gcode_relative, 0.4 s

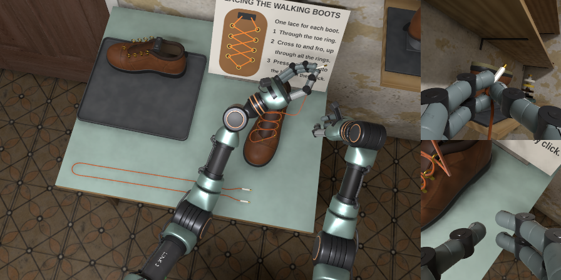R 758 -111 923, 40 37 -84, 73 -68 5, 9, tips 0 -13 145, 12 13 147, -12 12 146. L 785 -23 1148, 63 -67 39, -76 -63 14, 0, tips 0 7 145, 12 -5 147, -12 -4 146. Base. Camera 147 57 2144, 35 11 -93, 31 -95 1

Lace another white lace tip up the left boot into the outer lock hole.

T1 G91 G1 X0.0 Y0.0 Z0.0 A0.0 B0.0 C0.0 S8.2
T2 G91 G1 X51.7 Y14.2 Z-46.4 A20.7 B-7.9 C6.1 S0.0
